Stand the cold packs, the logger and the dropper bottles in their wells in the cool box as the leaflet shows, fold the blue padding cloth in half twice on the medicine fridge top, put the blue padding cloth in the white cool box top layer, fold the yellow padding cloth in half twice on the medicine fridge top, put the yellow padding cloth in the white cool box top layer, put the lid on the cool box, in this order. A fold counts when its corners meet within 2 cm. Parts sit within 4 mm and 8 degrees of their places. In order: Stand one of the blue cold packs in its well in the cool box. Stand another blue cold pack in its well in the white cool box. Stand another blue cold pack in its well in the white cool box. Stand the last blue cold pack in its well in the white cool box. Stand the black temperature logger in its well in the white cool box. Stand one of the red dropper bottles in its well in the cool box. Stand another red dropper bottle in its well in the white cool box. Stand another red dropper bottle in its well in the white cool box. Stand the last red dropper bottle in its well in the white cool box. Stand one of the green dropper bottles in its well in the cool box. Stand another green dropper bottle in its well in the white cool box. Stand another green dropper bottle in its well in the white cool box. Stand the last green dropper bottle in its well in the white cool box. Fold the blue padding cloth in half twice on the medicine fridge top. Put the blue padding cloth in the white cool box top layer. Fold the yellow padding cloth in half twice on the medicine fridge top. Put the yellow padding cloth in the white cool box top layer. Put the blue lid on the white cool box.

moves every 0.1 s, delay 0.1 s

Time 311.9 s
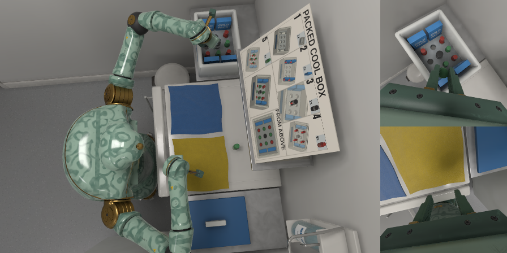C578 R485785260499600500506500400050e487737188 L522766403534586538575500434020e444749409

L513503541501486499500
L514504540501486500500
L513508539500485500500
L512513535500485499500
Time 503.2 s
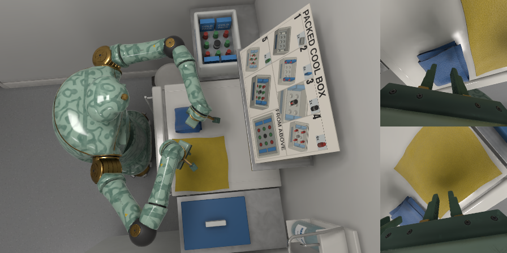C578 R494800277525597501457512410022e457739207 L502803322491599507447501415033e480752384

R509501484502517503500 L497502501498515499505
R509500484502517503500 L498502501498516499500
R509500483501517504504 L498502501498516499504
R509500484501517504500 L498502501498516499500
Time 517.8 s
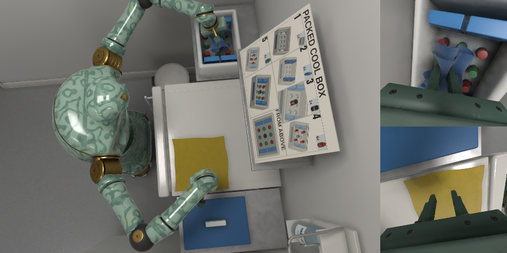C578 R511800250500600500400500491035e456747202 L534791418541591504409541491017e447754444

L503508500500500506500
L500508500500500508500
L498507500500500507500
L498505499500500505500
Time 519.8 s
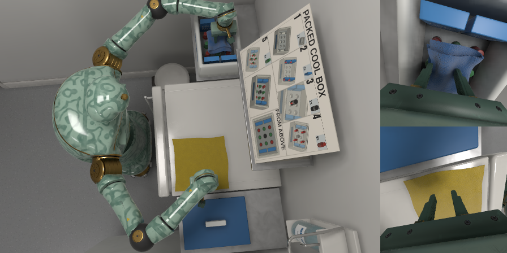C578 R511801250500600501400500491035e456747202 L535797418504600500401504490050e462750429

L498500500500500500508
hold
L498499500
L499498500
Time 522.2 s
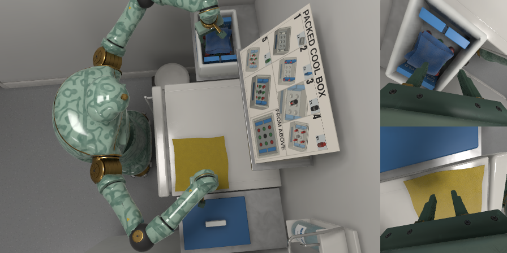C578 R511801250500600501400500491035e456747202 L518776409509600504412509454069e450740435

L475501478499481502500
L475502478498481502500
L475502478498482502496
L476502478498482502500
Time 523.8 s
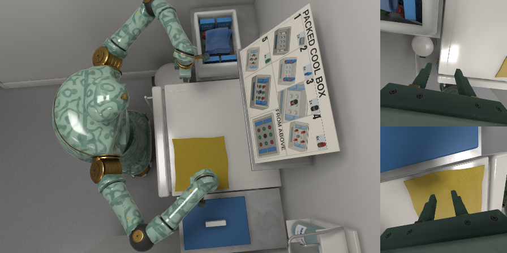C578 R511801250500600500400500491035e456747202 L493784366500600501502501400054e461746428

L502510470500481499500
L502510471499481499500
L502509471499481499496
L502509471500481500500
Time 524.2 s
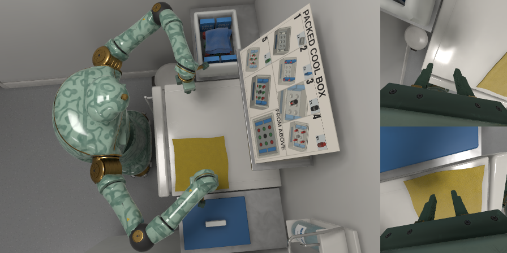C578 R511801250500600500400500491035e456747202 L494788354500600501529501404049e469748419

L502510470500482500500
L502510470500482499500
L502509470500481499496
L503509470499481499500
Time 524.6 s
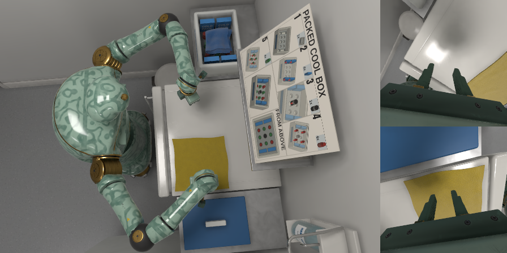C578 R511801250500600500400500491035e456747202 L496792341500600501553501416045e475751408

L503510471499482499500
L503510471500482500500
L504509471500481500495
L505510471500481499500
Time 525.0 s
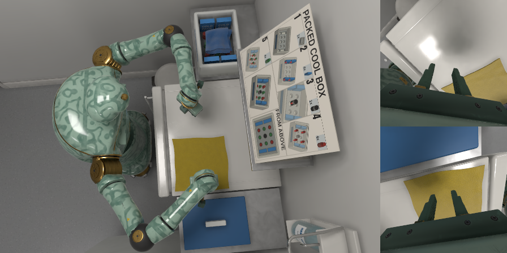C578 R511801250500600500400500491035e456747202 L498797329500600501574501433041e480755396

L505510472500481499500
L505509472499482499500
L506509472499482499500
L507509472500482499500
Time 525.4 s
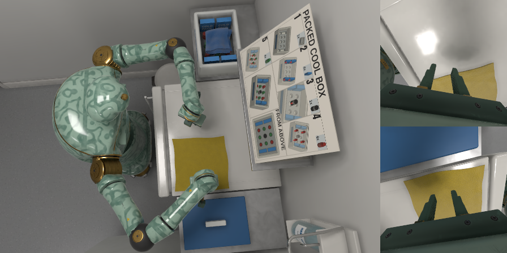C578 R511801250500600500400500491035e456747202 L500801317500600501590500456036e482758384

L507509473500481500500
L507509473500481499500
L507509473499482499500
L507508475499484499500
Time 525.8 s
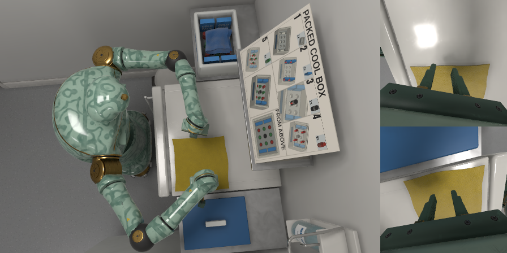C578 R511801250500600500400500491035e456747202 L504805305500600501599500483036e482761372

L506507479500486499500
L505505485500489499500
L503503490499493500500
L501501495499497500500
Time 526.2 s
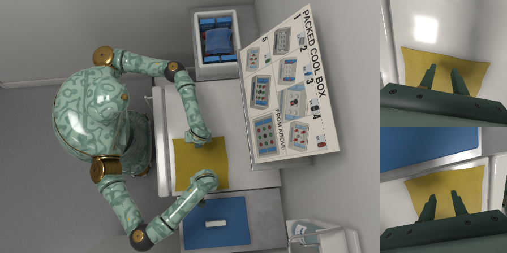C578 R511801250500600500400500491035e456747202 L507808296500600501600500504036e481764362

hold
hold
hold
R499504499 L501503500
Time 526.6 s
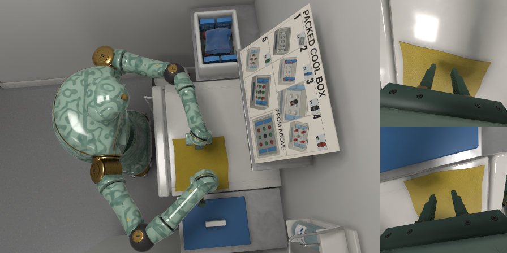C578 R511801250500600501400500491035e456747202 L507809295500600500600500506036e480764360

R499510498 L502507499
R499516497499501500500 L502509498
R500520497 L502509498
R499521496500501500500 L503510499
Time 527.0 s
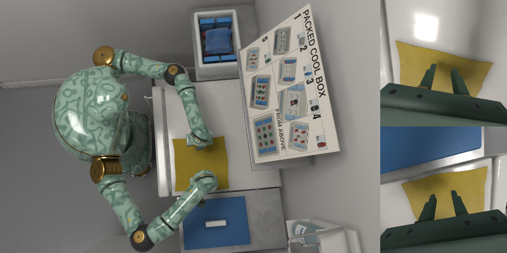C578 R511806249500600500400500491035e457749201 L508812294500600500600500506036e481766360

R499522496 L503511499
R499520496500501499500 L502509499
R500516497 L502507499
R499511498500501500500 L502505499
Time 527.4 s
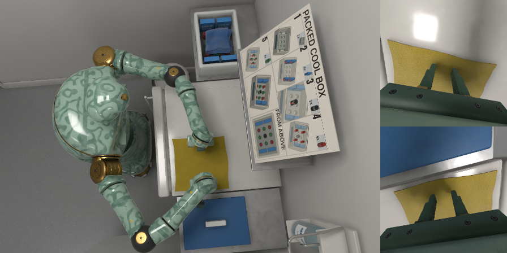C578 R511815247500600500400500493035e457753200 L509816294500600500600500506036e481769359

R499507499 L501505499
hold
R500501500
hold
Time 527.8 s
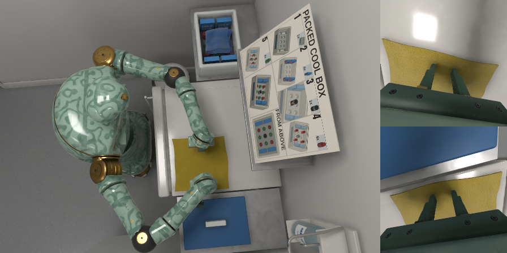C578 R511817247500600500400500493035e457755199 L510818293500600500600500506036e481770359

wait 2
R499500500 L499501500
R499501500 L499502500
R499502500 L499502500
R499503500 L500502500
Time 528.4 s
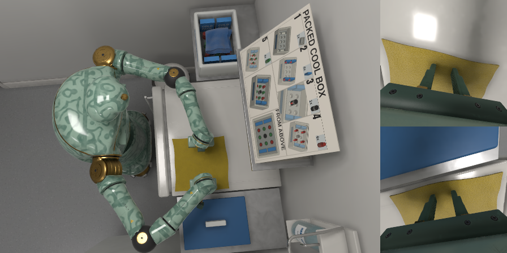C578 R511818247500600500400500493035e457755199 L510818293500600500600500506036e481770359

R499503500 L500502500
R500502500500500500497 L499502500
R500502500 L499502500500499500497
L500503500
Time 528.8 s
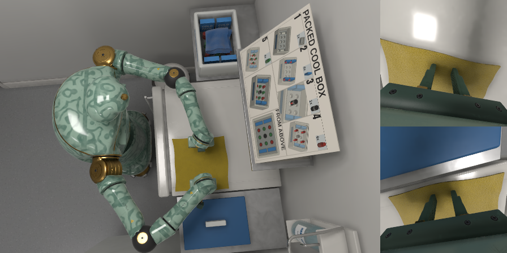C578 R511819247500600500400500493032e457756199 L510819293500600500600500506036e481771359

R499502500
hold
hold
R500503500500500500496 L500502500500500500495
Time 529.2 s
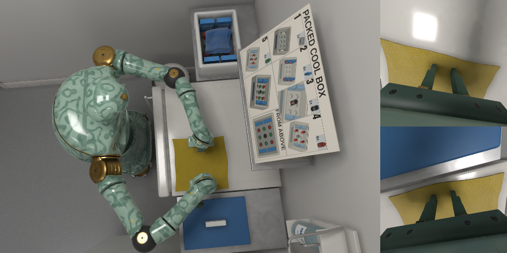C578 R511819247500600500400500493032e457756199 L510820293500600500600500507033e481771358

hold
R499502500
L500503500
R500502500500500500494 L500503500500501500494
L500502500
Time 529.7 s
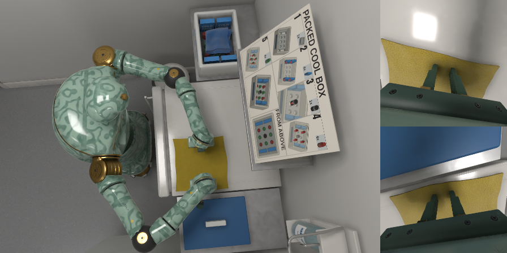C578 R511819247500600500400500493028e457756199 L510820293500600500600500507028e481771359

R500503500500500500495 L500502501500500500495
hold
R499502500500500500495 L500503500500500500495
hold
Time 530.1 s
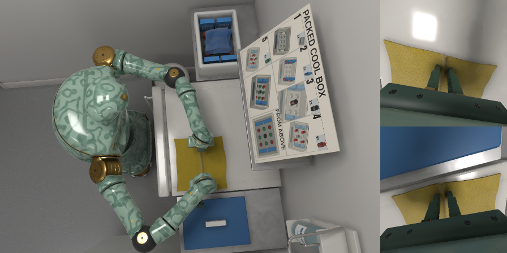C578 R511819247500600500400500493018e457756199 L510820293500600500600500507018e481771359

R500503500500500500493 L499502500500500500493
R500503500500500500493 L500502500500500500493
L500503500
hold
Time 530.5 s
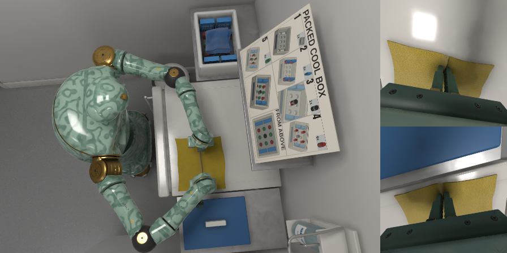C578 R511819247501600500400501493006e457756199 L510820293501600500600499507006e481771359

R500502500
R500502500500500501490 L500502500500500500490
R500503500
L500503500
hold
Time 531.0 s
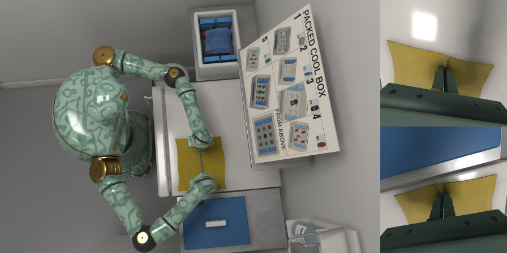C578 R511819247500600499400500493005e457756199 L510820293501600500600499507004e481771359

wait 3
R500497501 L500497502
R501491503 L501491503501500501500
R501483505 L501483505
R501477506 L500477506
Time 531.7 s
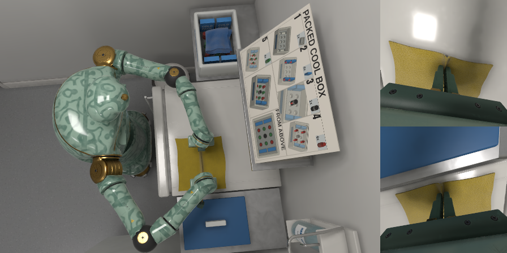C578 R511818247500600500400500493005e457755199 L510818294500600500600500507004e481770359

R502476508 L501475508
R504477511 L504477510500500501500
R506480514 L505479513
R508481516 L506482516
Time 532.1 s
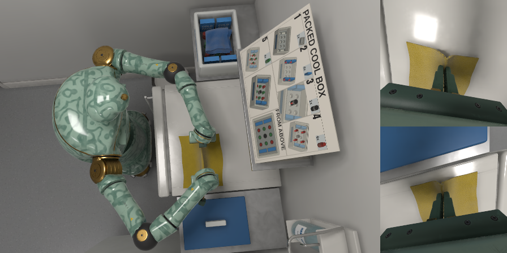C578 R513807252500600500400500493005e459751202 L511808298499600500600501507004e481764361

R509484518 L507484518500499500500
R509485520501499500500 L508485519
R509486520 L509486520
R510486519 L509486520
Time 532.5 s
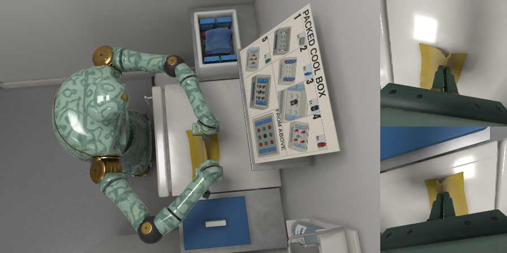C578 R516801258500600500400500493005e463746208 L514802304499600500600501507004e481759367

R510486520 L508486519500499500500
R509486520500499499500 L508486519
R509486519 L508486519501499500500
R509486519 L509486519
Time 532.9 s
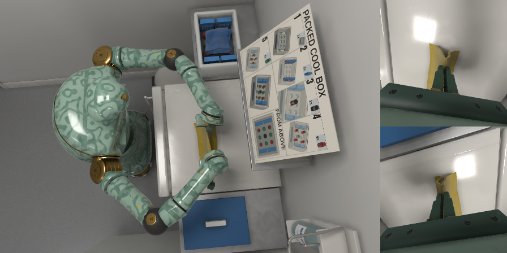C578 R521795268500600500400500491005e468743216 L518795314499600500600501508004e481755373

R509487518 L508487517500499500500
R507489515 L506488516
R505492511500499500500 L504492511
R503494507 L503494507
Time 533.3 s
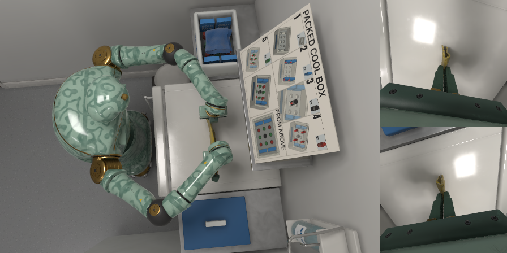C578 R524790275500600500400500491005e472740223 L521790321499600500600501509004e480752377

L501497503
R500499501
hold
hold
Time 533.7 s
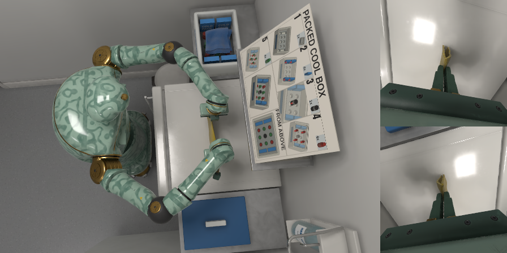C578 R525789276500600500400500491005e472739225 L522789322499600501600501509004e480751378

R499499500
hold
hold
hold
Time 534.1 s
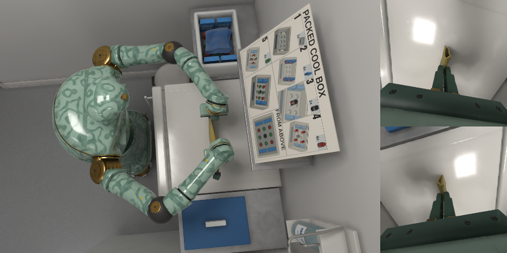C578 R525789276500600500400500491005e473739225 L522789322499600501600501509004e480751378

hold
hold
hold
hold
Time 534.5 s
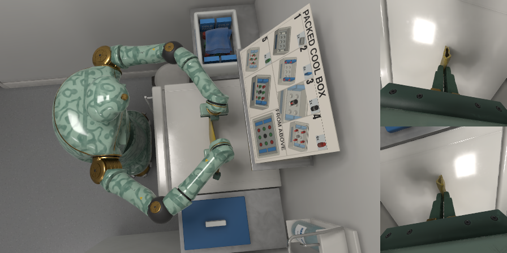C578 R525789276500600500400500491005e473739225 L522789322499600501600501509004e480751378

hold
hold
hold
hold
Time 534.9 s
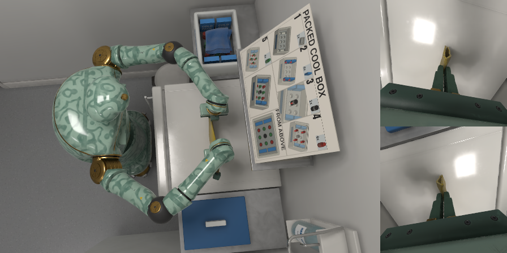C578 R525789276500600500400500491005e473739225 L522789322499600501600501509004e480751378

hold
R494502500500500499500 L495502500500500499500
R489505500500500498500 L489505500500500498500
R484508499500500497500 L483508499500500496500
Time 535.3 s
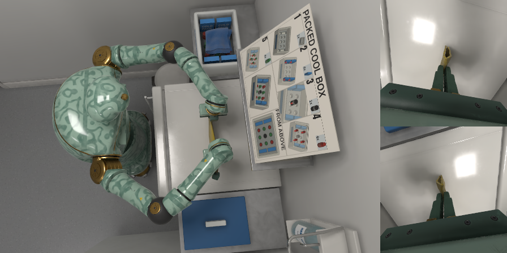C578 R523790276501600500400501491005e472739225 L521790322500600501600500509004e480751378

R481511499500500496500 L480511499500500496500
R480513499500500496500 L479513499500500496500
R480514499500500497500 L479514499500500497500
R480514499500500497500 L480515500500499497500
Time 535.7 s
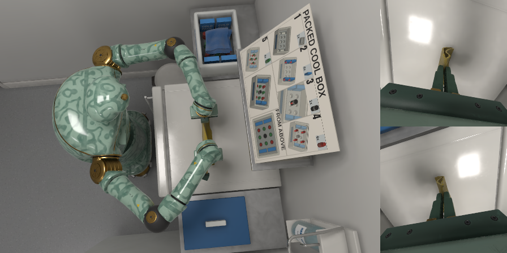C578 R516795275507600500401507491005e469742218 L513795321507600501599493509004e481755385

R480515499501500497500 L481515499500500497500
R480515499501500497500 L481515499501500497500
R480515499500499496500e491505487 L480515499501500497500
R480515499500500496500 L480516499500500497500
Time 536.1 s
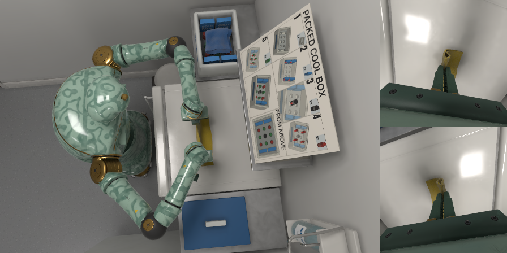C578 R508801275511599501401511491005e466745212 L505802320511599501599489509004e482759388

R481516499500500497500 L481516499500500497500
R482517499501500498500 L482517499501500497500e502515501
R482517498501500497500 L483517499501500497500
R481516498500500497500 L482517499500500497500
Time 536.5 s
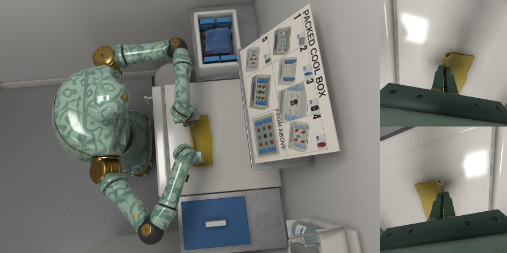C578 R501808274515599501402516491005e463748207 L498808320515599502598485509004e483765389

R481516499500500497500 L481516499500500497500
R482514500 L482513499
R484510499500500498500 L484510499500500498500
R487505499 L487506499
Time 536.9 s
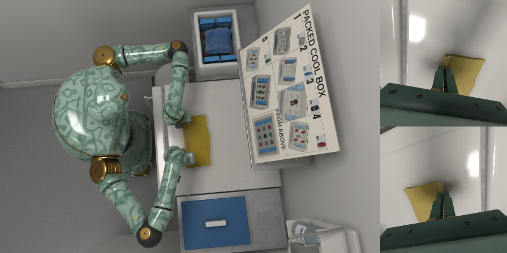C578 R493815273520598501402520491005e461752204 L490815319519598502598481509004e483770389

R491503499 L491503500
R495501500 L495501500
hold
hold
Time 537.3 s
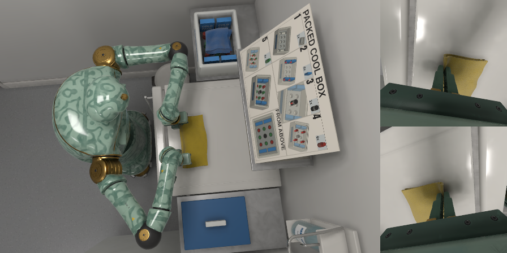C578 R490816273520598501403520491005e460753203 L487817319520598502597480509004e483771389

hold
R500499500501499499512 L500500500501500499512
R500500500501499499518 L500500500501500499518
R497500499501500501500 L497499500500500501500
R493500500500500504506 L493499500499500504506
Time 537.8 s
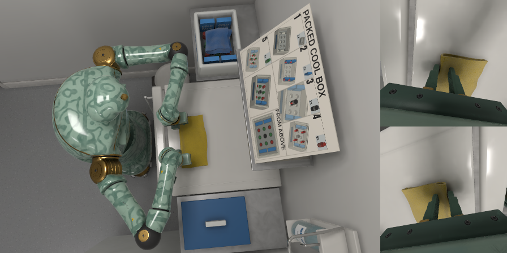C578 R490817273521598502403521490023e460753202 L487817319521598503597479509022e483771388

R490500500500500506500 L490500500499500506500
R489500499499500507506 L489501499500500507506
R489500499499500507500 L489500499500500507500
R489499499499500507504 L489499499499500507504
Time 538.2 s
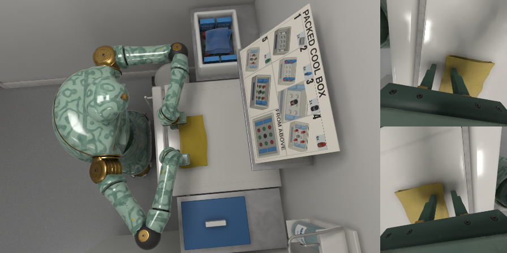C578 R486817272512599501401513490035e460753202 L483817318512599502599488509034e483772388

R491498500500500506500 L491497500499500506500
R494495500500500505500 L494495500500500505500
R497488499500500504500 L497488500500500504500
R498483500500500503500 L498484500
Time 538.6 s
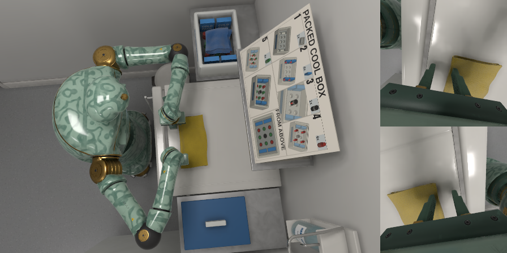C578 R483815272504600501401504490039e460753202 L480816318504600501599496509038e484774388

R499487500 L499487500500500501500
hold
hold
hold
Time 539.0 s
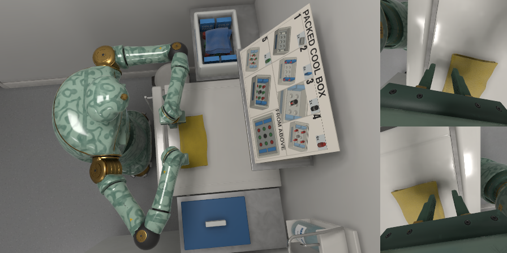C578 R483811272502600501400502490039e459751202 L480812318502600501600498509038e483771388

R500499502499496499500 L502499501500503500500
R500498503498492499500 L505498503499507501500
R500497504497488498500 L508496505499510501500
R500496505497485497500 L510495505499513501500
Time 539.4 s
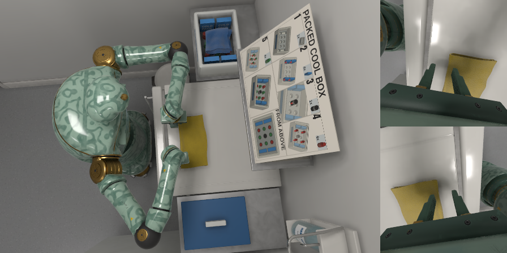C578 R483811273503600500402503483039e460750203 L481811319501600500600499503038e483770389

R500495506497484497500e503489507 L511495505499514501500
R501496506497484497500 L510495505498514502500
R501496506497483497500 L511495506498514501500
R501496506497483497500 L511495506499515501500
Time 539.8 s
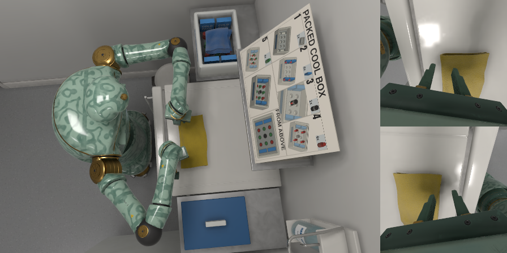C578 R483809275508600496409506460039e462746207 L486809321499600498598501483038e483768392

R501496506497483497500 L511495506499515501500
R501496506497484497500 L511495506498515502500
R501495506497484497500 L511495506498515502500
R501495506497483497500 L511496505499515501500
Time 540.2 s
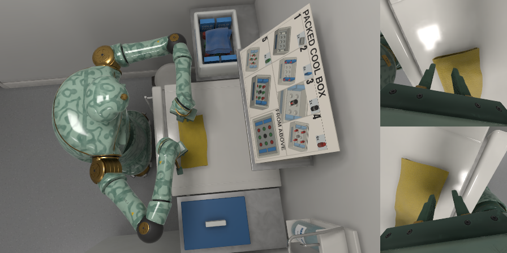C578 R484808278514599495421508439039e463744209 L491807324496600496592502461038e482766395

R500496507497483497500 L510496504499514501500
R501497509497484497500 L509496503499514501500
R501497510497484497500 L509497502499514501500
R502498511497484497500 L509498501498515501500
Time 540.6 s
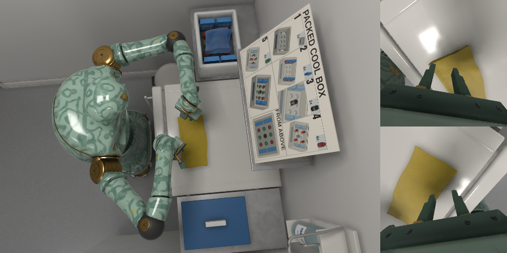C578 R484806281519598495439508421039e464741212 L495806326494600496582503442038e481763397

R502498513497483497500 L509499500498515501500
R502499515497483497500 L509500500499514501500
R502499517498483497500 L508500499499514501500
R502499518498484497500 L507500498498515502500
